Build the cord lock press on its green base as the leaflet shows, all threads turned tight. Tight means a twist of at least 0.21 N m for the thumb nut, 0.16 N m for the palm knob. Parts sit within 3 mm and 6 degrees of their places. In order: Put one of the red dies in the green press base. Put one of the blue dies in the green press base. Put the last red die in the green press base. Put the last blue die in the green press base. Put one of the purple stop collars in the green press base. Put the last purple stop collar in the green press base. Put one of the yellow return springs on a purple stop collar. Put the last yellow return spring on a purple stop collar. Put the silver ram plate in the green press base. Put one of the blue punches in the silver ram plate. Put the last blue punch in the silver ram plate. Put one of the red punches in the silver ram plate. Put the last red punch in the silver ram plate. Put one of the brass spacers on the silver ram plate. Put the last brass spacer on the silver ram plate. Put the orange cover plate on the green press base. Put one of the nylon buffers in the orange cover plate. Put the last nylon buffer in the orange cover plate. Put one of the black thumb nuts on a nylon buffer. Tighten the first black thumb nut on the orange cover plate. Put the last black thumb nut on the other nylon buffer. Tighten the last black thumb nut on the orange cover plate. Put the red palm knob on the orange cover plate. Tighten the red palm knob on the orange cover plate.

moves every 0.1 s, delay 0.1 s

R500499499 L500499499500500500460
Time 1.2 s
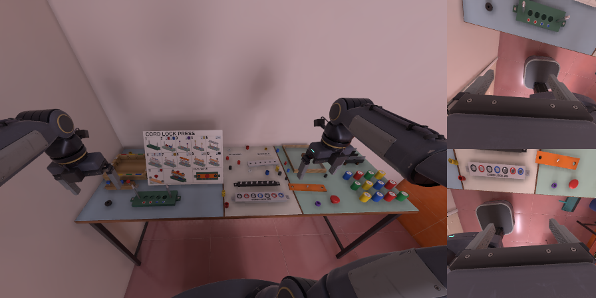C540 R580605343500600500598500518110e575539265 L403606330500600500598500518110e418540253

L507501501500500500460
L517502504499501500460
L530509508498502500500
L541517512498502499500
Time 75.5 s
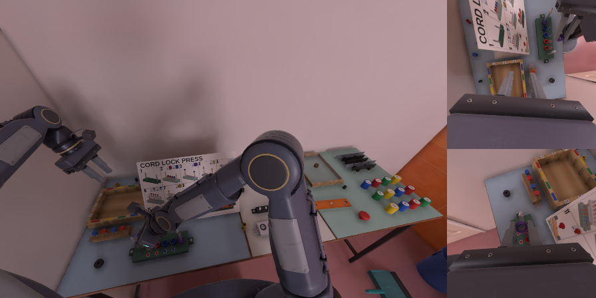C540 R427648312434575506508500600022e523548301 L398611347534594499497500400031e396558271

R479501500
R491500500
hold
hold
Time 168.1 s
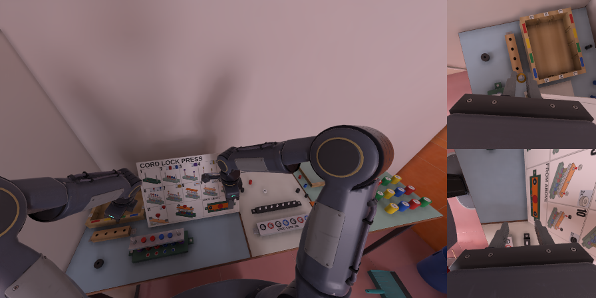C540 R507648345500600500482500598052e553544301 L404647329453588505510499600019e430541271

L531494462499483500500
L527497467499485500500
L519500478500489500500
L512503485500493500500e499500500
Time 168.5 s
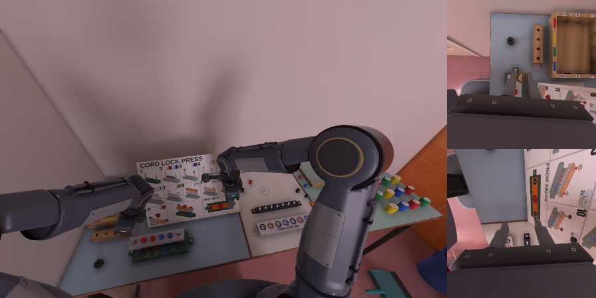C540 R507648346500600500482500598052e553544301 L416645314453588494487500599019e432538264

L506503492e498501502
hold
hold
hold
L500508500
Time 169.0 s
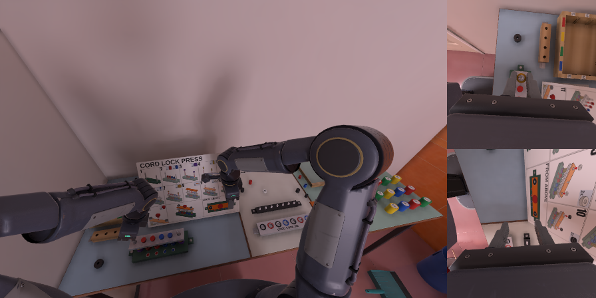C540 R507648346500600500482500598052e553544301 L418646312454588492483500598019e431538263

L501515500
L501517499
L501513499
L500514499
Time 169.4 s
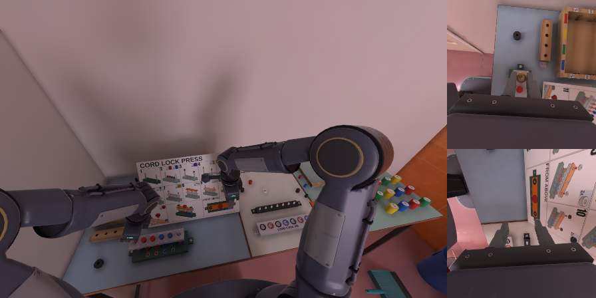C540 R507648345500600500482500598052e553544301 L418651312453588492483500598019e433539268

L500516499
L500514499
L500511499
hold
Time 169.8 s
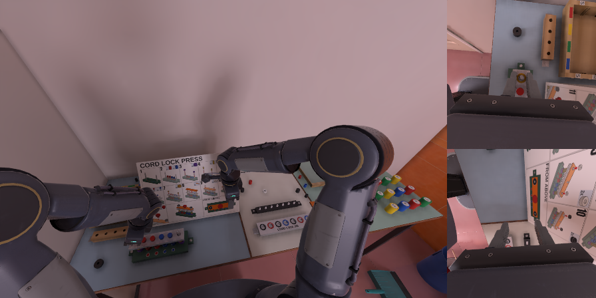C540 R507648345500600500482500598052e553544301 L418657312453588492483500599019e436541273

L501502499
hold
hold
L501503499
L501507499
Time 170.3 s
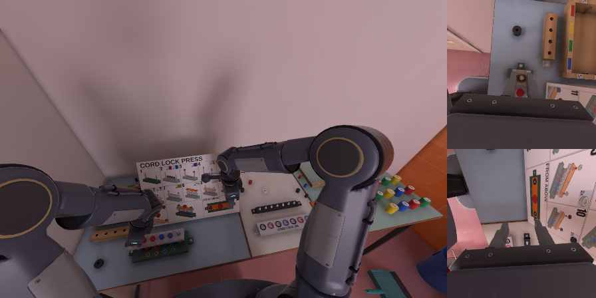C540 R507648345500600500482500598052e553544301 L418659312453588492483500599019e436541275

L501508499
L501506499
L501503499
hold
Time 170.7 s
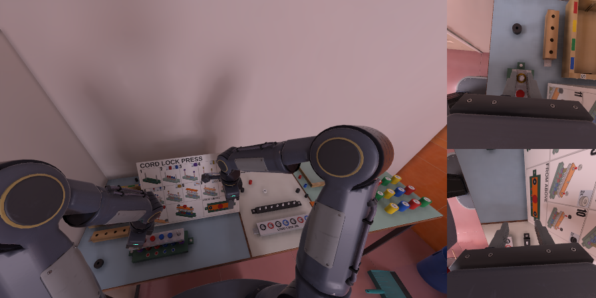C540 R507648345500600500482500598052e553544301 L418662312453588492483500598019e437542278

hold
L501500499500500500511
hold
hold
hold
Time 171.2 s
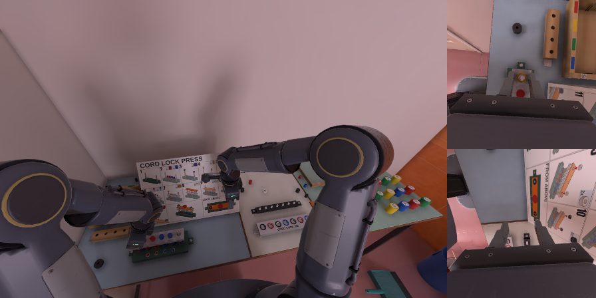C540 R507648345500600500482500598052e553544301 L418662312453588492483500598030e438542278

hold
hold
R509495506500499499482 L500488499
R519491514500497498500 L499476500
R532492523501494496500 L494464506
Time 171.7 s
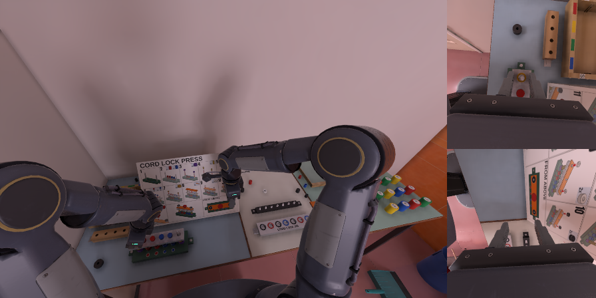C540 R510647347501600500481500598051e553544301 L418659312453588492483500599030e437542277

R542498530502491495500 L486460513
R547504533502489494500 L478460521
R549508535502488493500 L471463527
R547510535503489493500 L468466529
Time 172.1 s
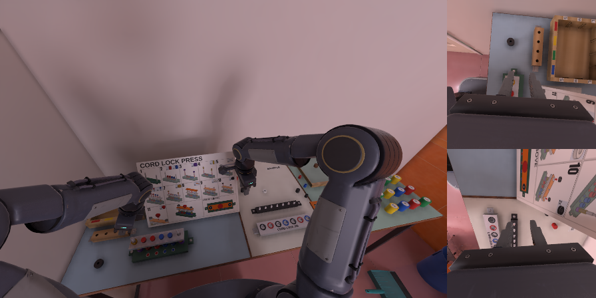C540 R526647360508600502469500595034e557546303 L412643318454588492483500599030e431539266

R547510538504488493500 L466466531
R543510539504488493500 L467468530
R542510543504488493500 L466468531
R538510545504489494500 L466469531
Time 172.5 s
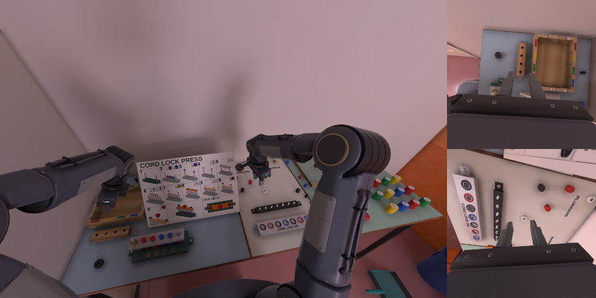C540 R545652376517598509453500588034e560550309 L398630331454588492483500598030e429540267

R536509547504488494500 L466469532
R533509547505488494500 L467470531
R532510549505488494500 L467470530
R529510550506489494500 L471475527
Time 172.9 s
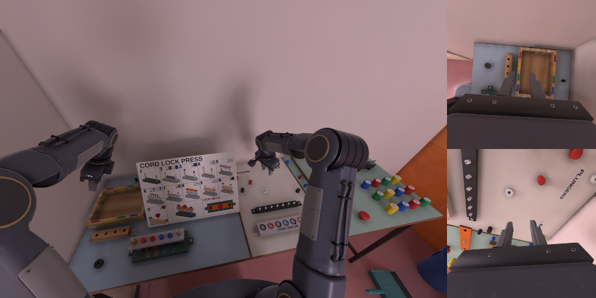C540 R560656395523596517439500579034e562558318 L384617345454588492483500598030e428543275

R528510551506489495500 L476481523
R527510551506489495500 L482490517
R528513552506489495500 L487495511
R526515549505490496500 L494499505
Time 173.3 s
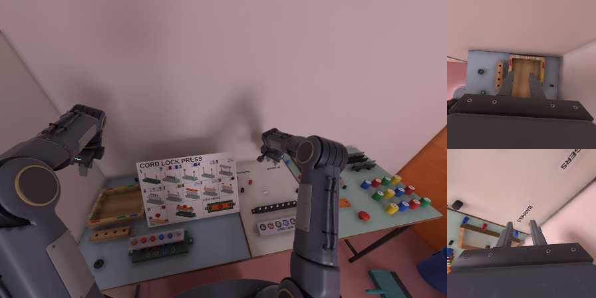C540 R572661416527592528427500568034e564571328 L375611354454588492483500598030e426548283

R527518548505490496500
R522519540505492497500 L500500499
R518520532504494498500
R512517521
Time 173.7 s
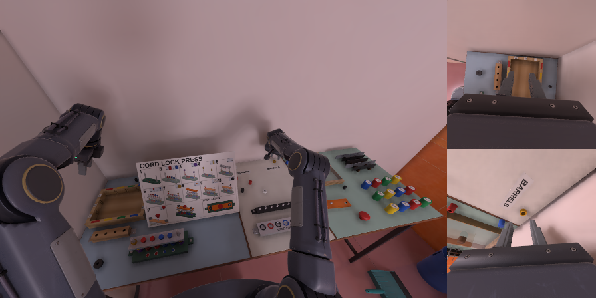C540 R582669435527589536419501559034e566589338 L374611355453588492483500599030e425549285

R507514512502499500500
R502507505
R500502501
hold
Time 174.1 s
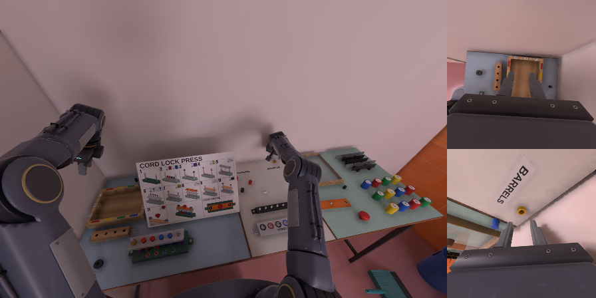C540 R585674440527588538418500557034e566601341 L374611354453588492483500599030e425549285

hold
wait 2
R498498498
hold
R499498499
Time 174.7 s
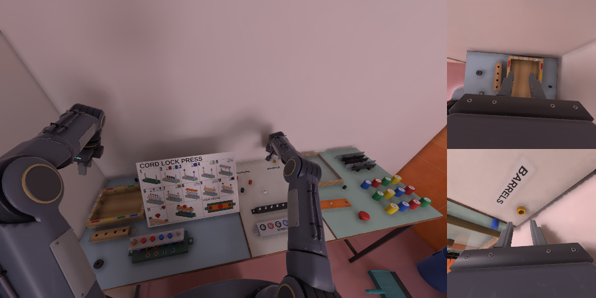C540 R585674440527588538418500557034e566601341 L374611354453588492483500598030e425549285

hold
hold
R499507499
R499515499
